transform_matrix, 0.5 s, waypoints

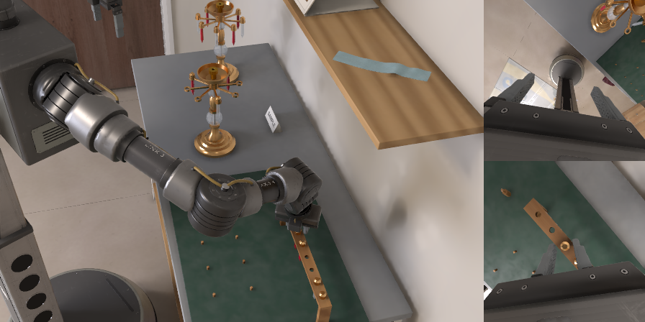R 482 -568 116, 28 19 -94, 55 -84 0, 33. L 367 120 465, 0 0 -100, 0 -100 0, 110. Base. Camera -323 -1255 1312, 49 56 -68, 76 -65 1
right matrix: 0.786 0.549 0.284 0.482 0.516 -0.836 0.186 -0.568 0.339 0.000 -0.941 0.116; gripper: 0.033
left matrix: 1.000 -0.001 0.000 0.367 -0.001 -1.000 0.002 0.120 0.000 -0.002 -1.000 0.465; gripper: 0.110
base: 0.000 0.000 0.000

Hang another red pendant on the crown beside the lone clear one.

right matrix: 0.786 0.549 0.285 0.484 0.517 -0.836 0.184 -0.566 0.339 0.002 -0.941 0.108; gripper: 0.000
left matrix: 1.000 -0.001 0.000 0.368 -0.001 -1.000 0.002 0.121 0.000 -0.002 -1.000 0.464
